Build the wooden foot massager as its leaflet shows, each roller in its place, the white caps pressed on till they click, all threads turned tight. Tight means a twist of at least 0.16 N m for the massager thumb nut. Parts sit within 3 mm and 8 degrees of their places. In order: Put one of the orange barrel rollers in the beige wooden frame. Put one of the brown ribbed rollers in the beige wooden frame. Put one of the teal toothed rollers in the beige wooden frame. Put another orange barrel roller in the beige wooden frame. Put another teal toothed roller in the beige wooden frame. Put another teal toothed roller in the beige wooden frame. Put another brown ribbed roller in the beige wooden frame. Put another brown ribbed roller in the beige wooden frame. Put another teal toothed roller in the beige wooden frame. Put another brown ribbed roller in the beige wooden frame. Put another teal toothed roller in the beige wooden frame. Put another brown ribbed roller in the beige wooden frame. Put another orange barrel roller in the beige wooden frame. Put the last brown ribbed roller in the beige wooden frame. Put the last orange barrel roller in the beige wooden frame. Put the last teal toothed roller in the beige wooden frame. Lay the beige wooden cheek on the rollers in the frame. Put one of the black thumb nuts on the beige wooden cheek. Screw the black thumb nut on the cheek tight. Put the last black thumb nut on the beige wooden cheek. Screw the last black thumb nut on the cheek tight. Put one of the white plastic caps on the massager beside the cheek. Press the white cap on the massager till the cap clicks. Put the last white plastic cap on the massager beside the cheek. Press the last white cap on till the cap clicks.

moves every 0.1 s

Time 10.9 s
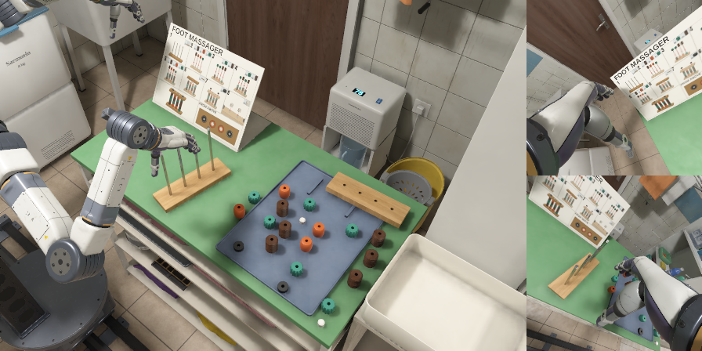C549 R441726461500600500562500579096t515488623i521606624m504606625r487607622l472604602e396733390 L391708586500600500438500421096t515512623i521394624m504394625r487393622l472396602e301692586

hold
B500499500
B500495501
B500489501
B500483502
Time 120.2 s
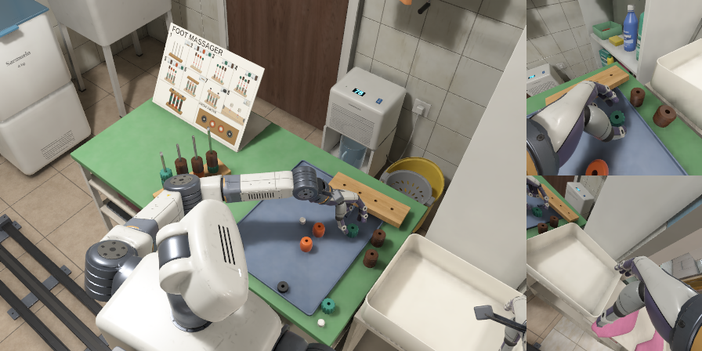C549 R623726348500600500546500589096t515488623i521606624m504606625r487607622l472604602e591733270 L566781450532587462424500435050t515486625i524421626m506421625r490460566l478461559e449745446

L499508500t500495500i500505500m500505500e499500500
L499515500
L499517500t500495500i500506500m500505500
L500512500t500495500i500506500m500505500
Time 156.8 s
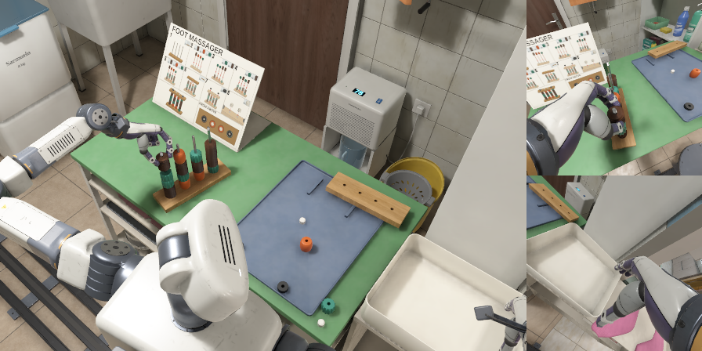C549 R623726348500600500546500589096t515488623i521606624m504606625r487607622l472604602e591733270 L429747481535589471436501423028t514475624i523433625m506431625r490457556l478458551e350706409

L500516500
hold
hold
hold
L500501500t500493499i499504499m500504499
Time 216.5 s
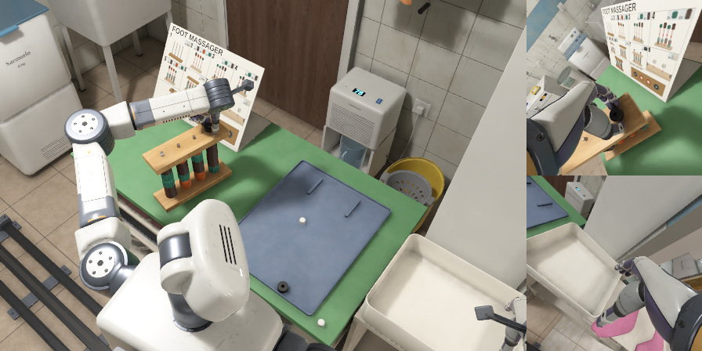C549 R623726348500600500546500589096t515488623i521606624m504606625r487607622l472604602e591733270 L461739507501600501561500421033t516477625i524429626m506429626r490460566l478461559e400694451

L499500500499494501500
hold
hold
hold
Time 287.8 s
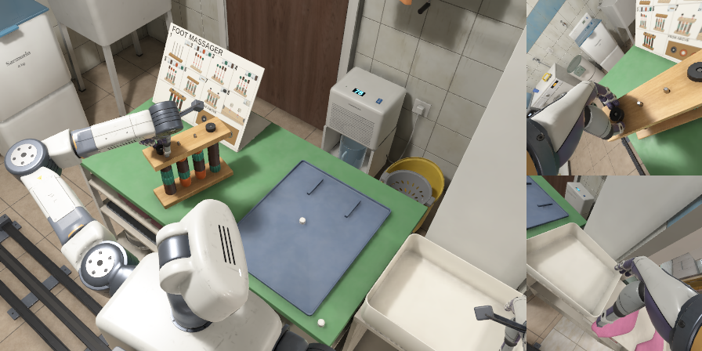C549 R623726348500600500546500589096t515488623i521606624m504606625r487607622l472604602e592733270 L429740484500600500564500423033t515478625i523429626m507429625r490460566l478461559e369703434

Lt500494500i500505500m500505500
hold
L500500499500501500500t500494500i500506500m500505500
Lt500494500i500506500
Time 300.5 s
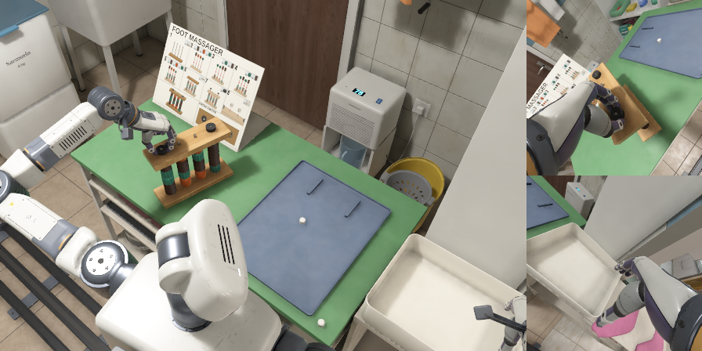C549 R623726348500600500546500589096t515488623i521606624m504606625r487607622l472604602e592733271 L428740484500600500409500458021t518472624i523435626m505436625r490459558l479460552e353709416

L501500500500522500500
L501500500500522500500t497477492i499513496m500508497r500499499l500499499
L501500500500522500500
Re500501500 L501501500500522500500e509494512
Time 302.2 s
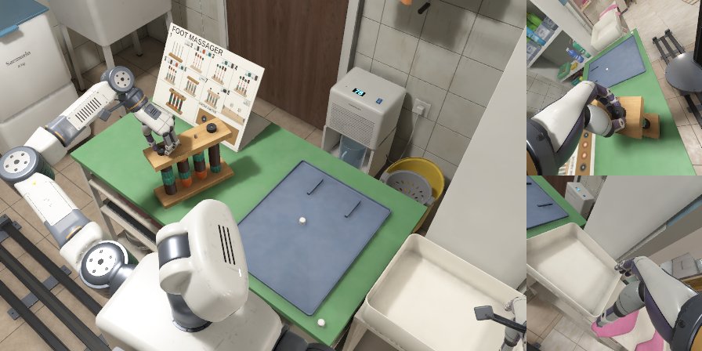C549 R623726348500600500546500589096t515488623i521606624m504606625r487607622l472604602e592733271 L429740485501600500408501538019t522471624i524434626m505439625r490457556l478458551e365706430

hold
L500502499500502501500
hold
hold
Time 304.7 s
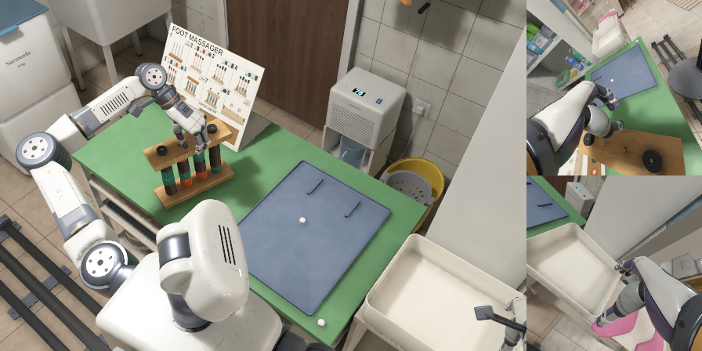C549 R623726348500600500546500589096t515488623i521606624m504606625r487607622l472604602e592733271 L454734478500600499409500541027t515474625i523432626m506432625r490460566l478461560e375702439

L552523486
L550526486
L549528487
L549530487e530503516
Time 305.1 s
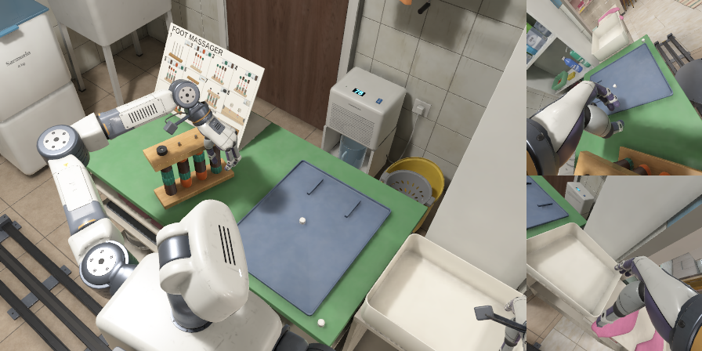C549 R623726348500600500546500589096t515488623i521606624m504606625r487607622l472604602e592733271 L474744473499600499409500541027t515474625i524432626m506432625r490460566l478461560e385702445

L549529487
L549529487
L549529487
L549529487501501500500e540506513
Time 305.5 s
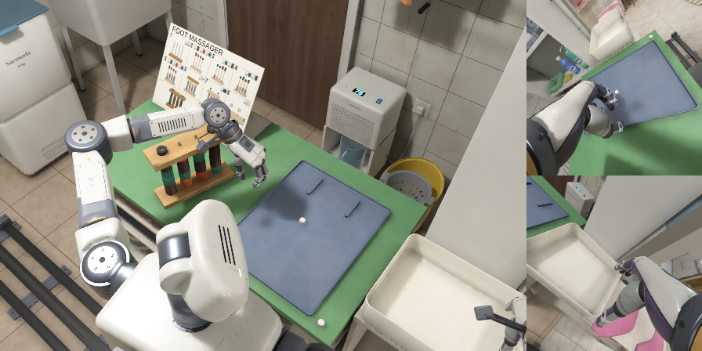C549 R623726348500600500546500589096t515488623i521606624m504606625r487607622l472604602e592733271 L494755468499600499409500541027t515474625i524432626m506432625r490460566l478461560e398705451

L548529488
L549529487
L549530487
L549529487e546513505
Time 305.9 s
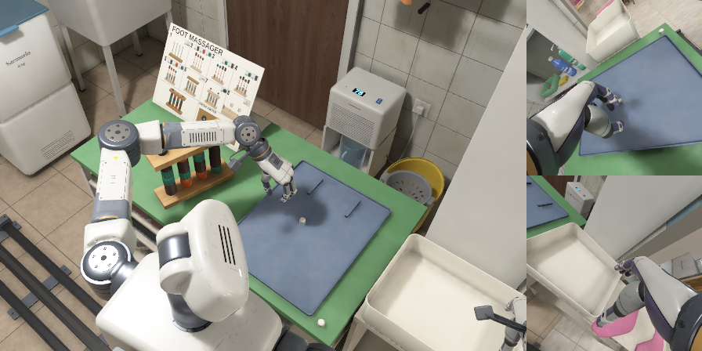C549 R623726348500600500546500589096t515488623i521606624m504606625r487607622l472604602e592733271 L513767463499600500409499542027t515474625i524432626m506432625r490460566l478461560e415708456

L545529488e543511502
L539531490e539513500
Re499498498 L527530493
L514529496
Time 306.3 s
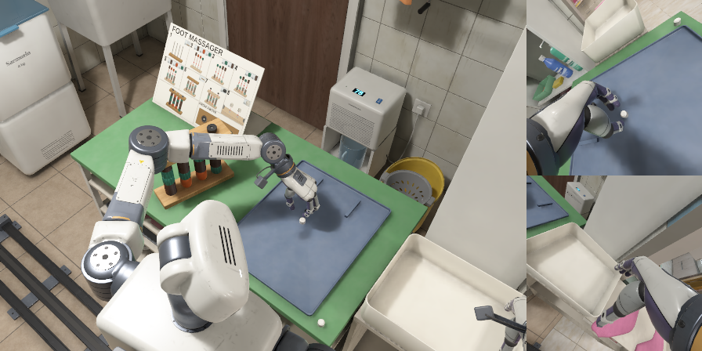C549 R623726348500600500546500589096t515488623i521606624m504606625r487607622l472604602e592733271 L529779459499600499409499542027t515474625i524432626m506432625r490460566l478461560e430714456

L505520499
L500512499
hold
hold
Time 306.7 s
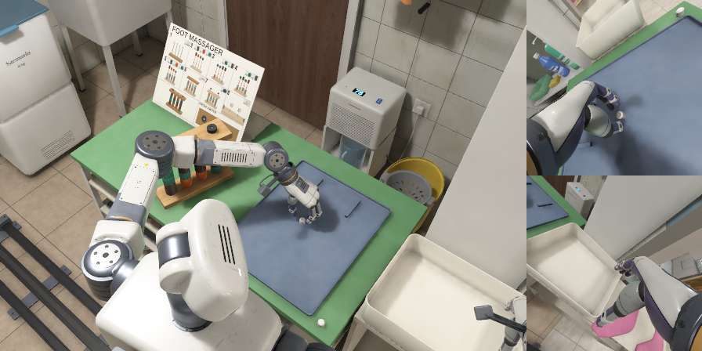C549 R623726348500600500546500589096t515488623i521606624m504606625r487607622l472604602e591733270 L530784459499600500409500542027t515474625i524432626m506432625r490460566l478461560e432717456

hold
L501505501t500494500i500506500m500505500
L502510502
L501513501t500494500i500507500m500505500
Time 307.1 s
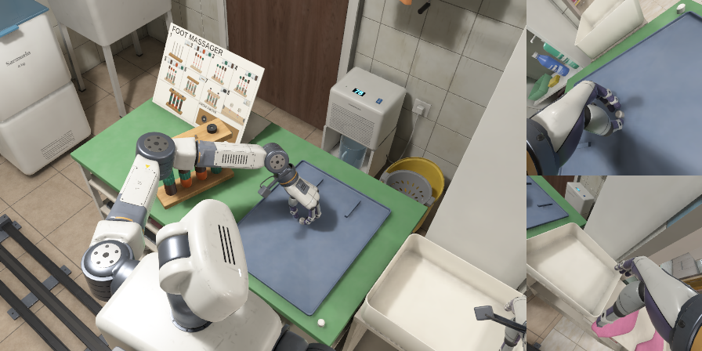C549 R623726348500600500546500589096t515488623i521606624m504606625r487607622l472604602e591733270 L530787460499600500409500542018t515469625i524437626m506436625r490460566l478461560e433718456

L501511500t500494500i500507500m500505500
L500507499t499495500i500506500m500505500
Lm500506500
Lt500495498i500503499m500502499
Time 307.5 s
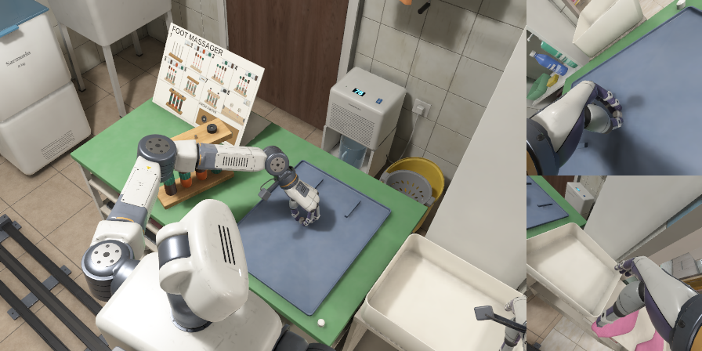C549 R623726348500600500546500589096t515488623i521606624m504606625r487607622l472604602e591733270 L530789459500600500409500542011t515467626i524442626m507440626r490460566l478461560e433720455

Lt501489496i499504498m500503498r500500498l501500498
Lt502484494i499506497m499506496r500500497l501500497
L500498500t502484495
L500489500i498508497m499508496r500500497l501500497
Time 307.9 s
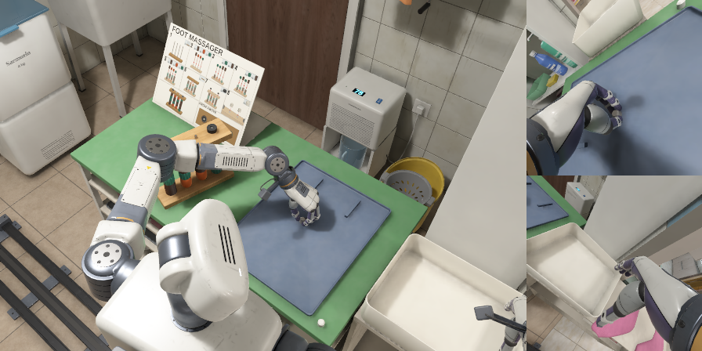C549 R623726348500600500546500589096t515488623i521606624m504606625r487607622l472604602e591733270 L530789459499600500409499542008t516464624i524442625m506440625r490460563l479461557e433720455

L498477501r500500497
L487466505m500507497l501500498e485481503
L474462510r500500497l500500498e471478502
L461463515e461480502
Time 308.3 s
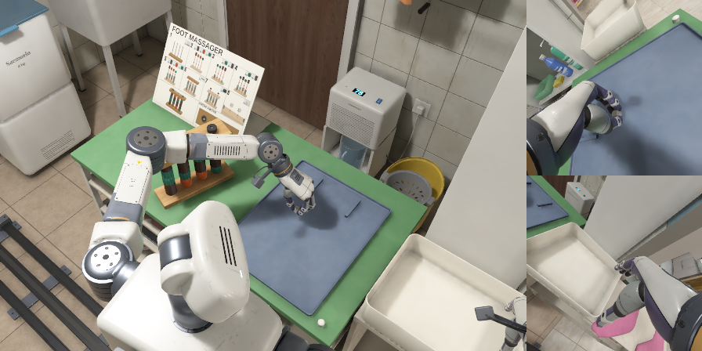C549 R623726348500600500546500589096t515488623i521606624m504606625r487607622l472604602e592733270 L524776462500600500409499542008t516465624i523442625m506440625r490460560l479461554e427714456

L454465518r500499497l500500498e455483498
L449469518499500500500e454487496
L450468519e456488494
L450468519r499499498l500499499e458490492
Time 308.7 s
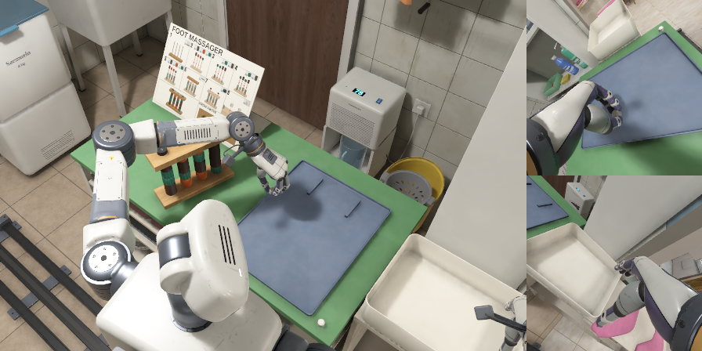C549 R623726348500600500546500589096t515488623i521606624m504606625r487607622l472604602e592733270 L504763469500600500409500542008t516465624i523442625m506440625r491459558l479461553e410708455

L449469519e460491490
L449470519e464491489
L449469520t501486496r500499499l500499499e466491488
L449468519e468492487
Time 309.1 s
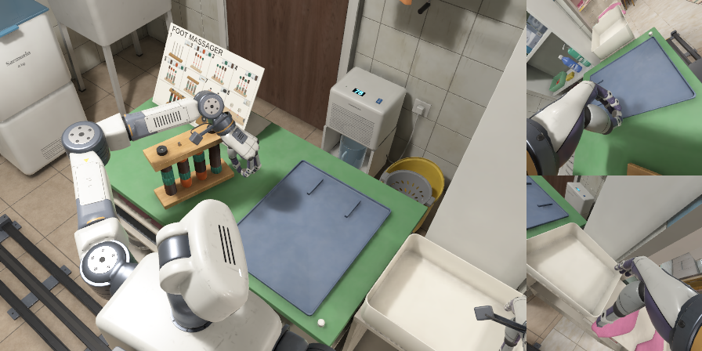C549 R623726348500600500546500589096t515488623i521606624m504606625r487607622l472604602e591733270 L484751476500600500409500542009t516465624i523442625m506440625r490458556l478459552e395704450

L450469519e472491487
L449470519
L449472520
L447474520
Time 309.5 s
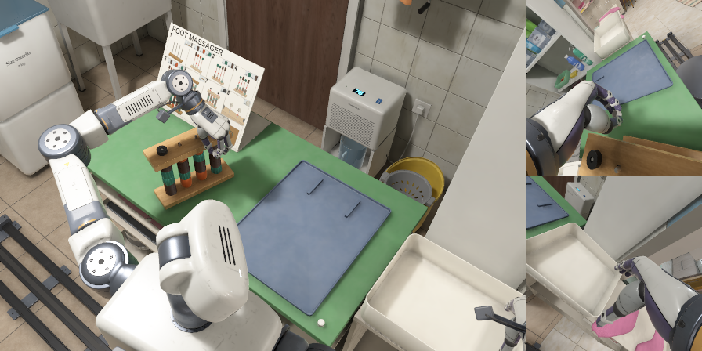C549 R623726348500600500546500589096t515488623i521606624m504606625r487607622l472604602e591733270 L464739483500600500409500542009t516465625i523442625m506440625r490458556l478459551e384702445

L447477520
L448480520e485496490
L451484518e488496492
L463494514e491498493
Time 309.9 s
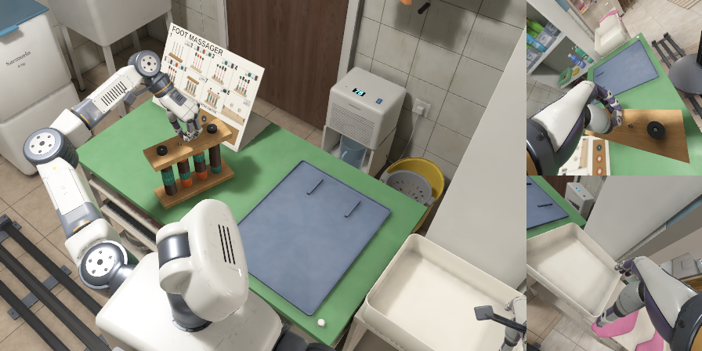C549 R623726348500600500546500589096t515488623i521606624m504606625r487607622l472604602e591733270 L444732490500600500409501542009t516465625i523442625m506440625r490458556l478459551e378701441

L477504509
L490508504t500486495i499507498r500499500l500499500
hold
L500501500
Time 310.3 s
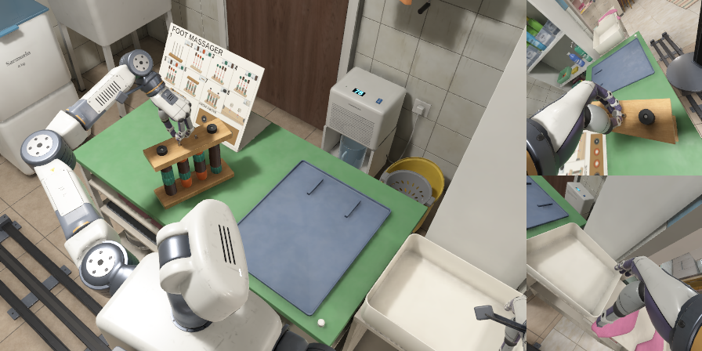C549 R623726348500600500546500589096t515488623i521606624m504606625r487607622l472604602e591733270 L440734492500600499409500542008t515465624i524443625m506440625r490457556l478458551e376701440

hold
hold
L499504499
L498509498
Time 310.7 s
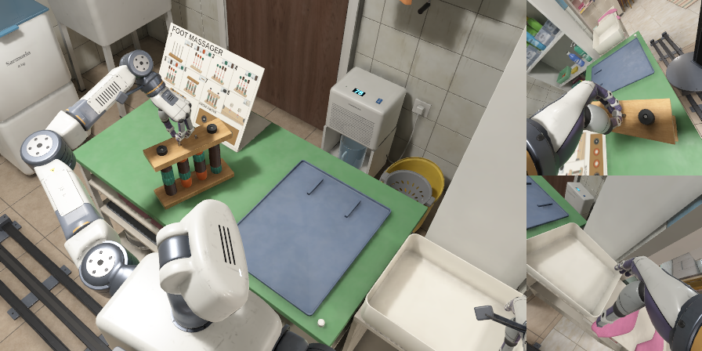C549 R623726348500600500546500589096t515488623i521606624m504606625r487607622l472604602e591733270 L440735492500600499409500542008t515465624i524443625m506440625r490457556l478458551e376701440

L498511498
L499510499
L500509500
L500509500
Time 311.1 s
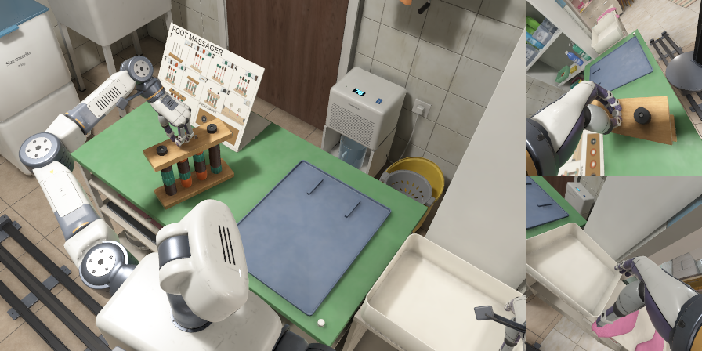C549 R623726348500600500546500589096t515488623i521606624m504606625r487607622l472604602e591733270 L439738491500600499409500542008t515464624i524443625m506440625r490457556l478458551e375703439

hold
L499503500
hold
hold
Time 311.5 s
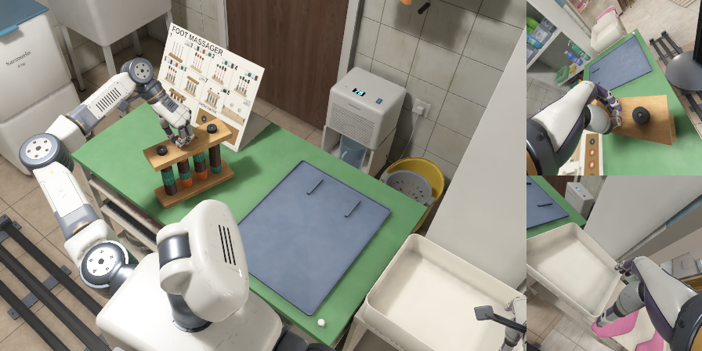C549 R623726348500600500546500589096t515488623i521606624m504606625r487607622l472604602e591733270 L439740491500600500409500542008t515464624i524443625m506439625r490457556l478458551e375703439

hold
Lt501490497i499505498m500505498
Lt500497499i500502499m500502499
Lt500501500i500499500m500499500
Lt500504500i500497500m500497500
Lt500506500i500493500m500495500
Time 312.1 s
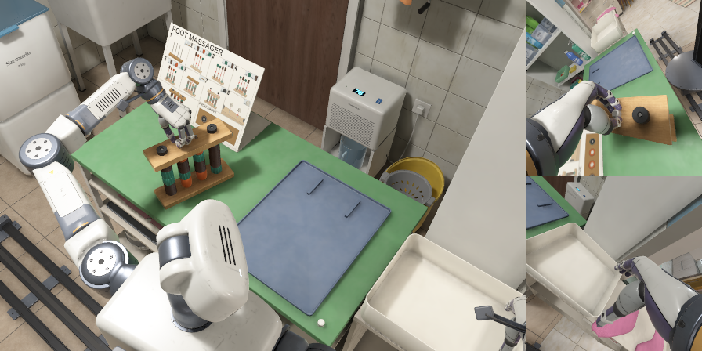C549 R623726348500600500546500589096t515488623i521606624m504606625r487607622l472604602e591733270 L439740491500600499409500542012t514466624i524441626m506437625r490457556l478458551e375703439

Lt500508500i500491500m500493500r500500503l500500503
Lt500505500i499493500r500501504l501502505
Li499498500m501500500r500504505l501503504
L501498500m500502500r500502506l501502504
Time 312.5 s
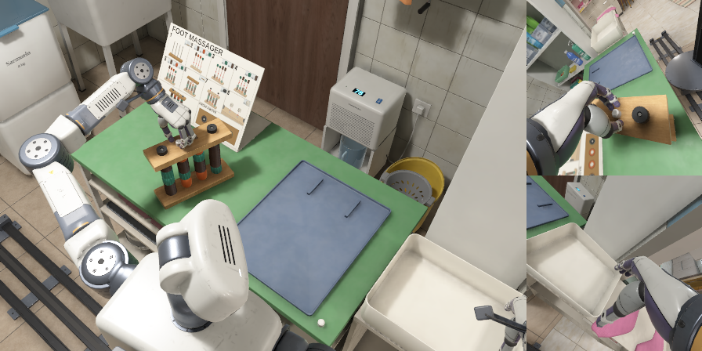C549 R623726348500600500546500589096t515488623i521606624m504606625r487607622l472604602e591733270 L439740491500600499409500542026t514473624i523433625m506431625r490458560l478460555e374703439

L500491500i500501500r500500504l500500503
L502485499m500501500r500499503
L508486497r500500502l500500502
L514492495
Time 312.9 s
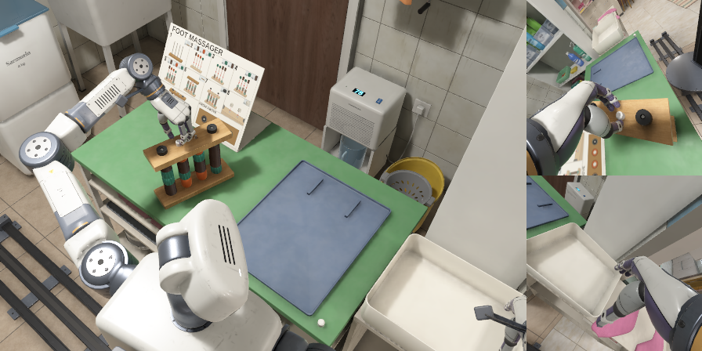C549 R623726348500600500546500589096t515488623i521606624m504606625r487607622l472604602e591733270 L440735491500600500409500542025t514473624i523434625m506433625r490459565l478460558e375702439

L514499495
L510504497r500500501
L504507498
L501508499
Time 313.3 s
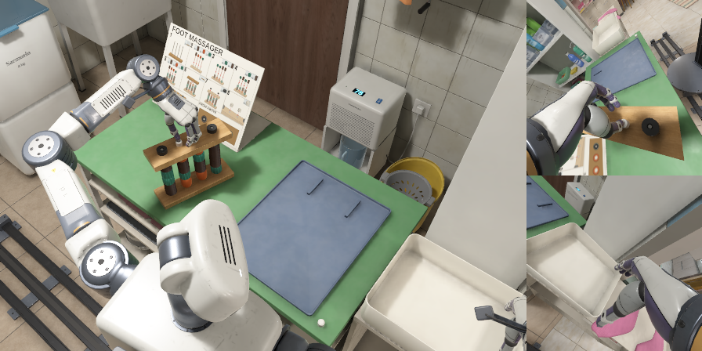C549 R623726348500600500546500589096t515488623i521606624m504606625r487607622l472604602e591733270 L444736489500600500409500542024t514473624i523434625m506434625r490459566l478461559e376702440

L500508500
L500510500
L500509501t501499500
L499507501
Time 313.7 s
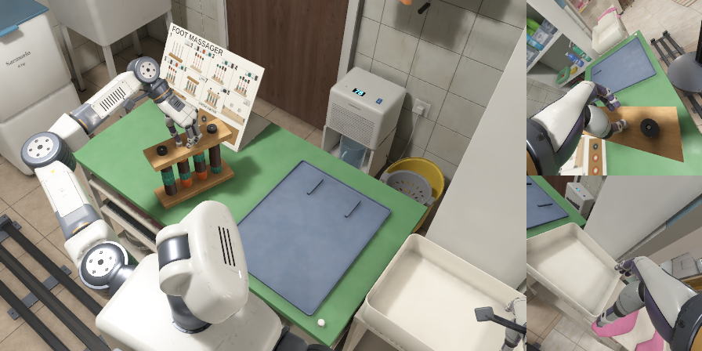C549 R623726348500600500546500589096t515488623i521606624m504606625r487607622l472604602e591733270 L444737489500600500409499542025t514474624i523434625m506434625r490459566l478461559e376703440

L498500502
L496494503e499495498
L490495506t502499500
L485500507t501500500
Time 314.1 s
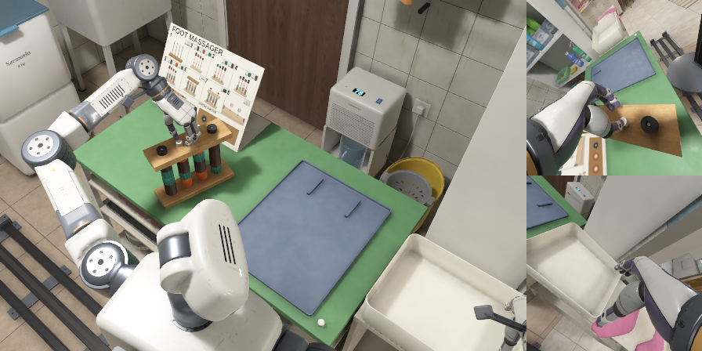C549 R623726348500600500546500589096t515488623i521606624m504606625r487607622l472604602e592733270 L443735490500600500409500542024t515472624i523434625m506434625r490459566l478461559e376702440

L488510505t500501500
L495515502t499500500
L499512501
hold
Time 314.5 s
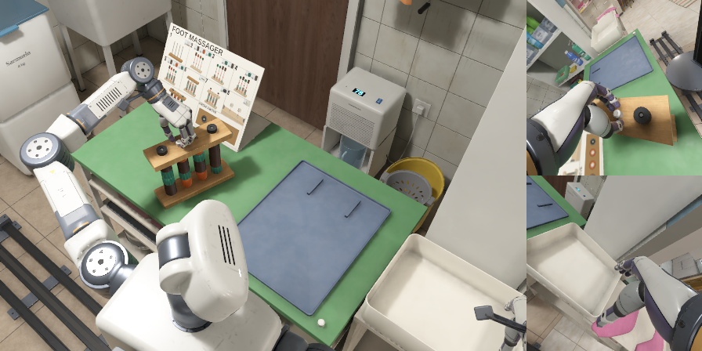C549 R623726348500600500546500589096t515488623i521606624m504606625r487607622l472604602e592733270 L440740491500600499409500542024t515473624i523434625m506434625r490459566l478461559e375703439

hold
hold
hold
Lt500496500i500505500m500505500
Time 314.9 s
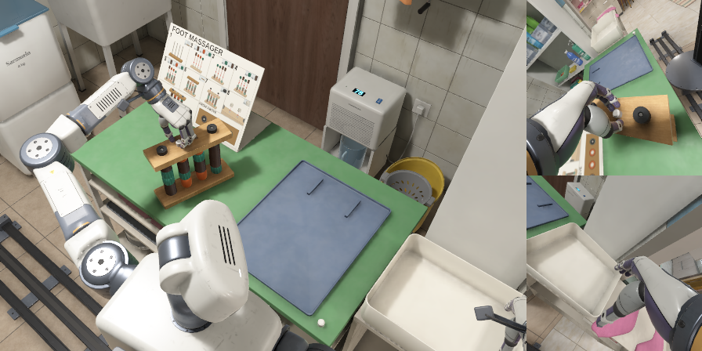C549 R623726348500600500546500589096t515488623i521606624m504606625r487607622l472604602e592733270 L440740491500600499409500542024t515472624i523434625m506434625r490459566l478461559e375703439

hold
Lt500496500i500505500m500505500
Lt500496500i500506500m500505500
Lt500496500i500506500m500501500
